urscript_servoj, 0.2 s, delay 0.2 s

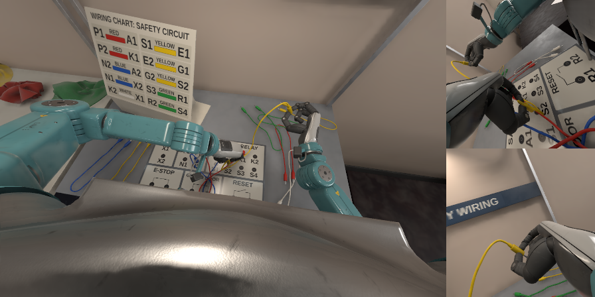R joints -8 29 -26 124 -58 -32 139, 458 -155 1045, 75 62 -24, 66 -65 37, 1, tips 18 35 106, 18 57 108, 7 45 63. L joints 60 36 -93 129 33 -56 29, 302 14 929, 7 0 -100, -35 94 -2, 0, tips 17 -36 107, 20 -53 109, 7 -45 63. Torso joints 390. Base. Camera 104 9 1425, 44 6 -90, 14 -99 0
servoj([-0.1312, 0.5022, -0.4596, 2.1720, -1.0153, -0.5520, 2.4211]) # right
rq_move(253) # right
set_thumb([0.018, 0.035, 0.106]) # right
set_index([0.018, 0.057, 0.108]) # right
set_middle([0.007, 0.045, 0.063]) # right
servoj([1.0407, 0.6331, -1.6219, 2.2447, 0.5761, -0.9817, 0.5025]) # left
rq_move(255) # left
set_thumb([0.017, -0.036, 0.107]) # left
set_index([0.020, -0.053, 0.109]) # left
set_middle([0.007, -0.045, 0.063]) # left
set_torso([0.390])
set_base([0.000, 0.000, 0.0000])

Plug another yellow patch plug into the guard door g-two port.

rq_move(255) # right
set_thumb([0.019, 0.043, 0.103]) # right
set_index([0.020, 0.049, 0.104]) # right
servoj([1.0757, 0.6832, -1.6192, 2.1685, 0.7545, -0.8327, 0.4035]) # left
set_thumb([0.019, -0.042, 0.104]) # left
set_index([0.021, -0.047, 0.105]) # left
set_base([0.000, 0.000, -0.0002])
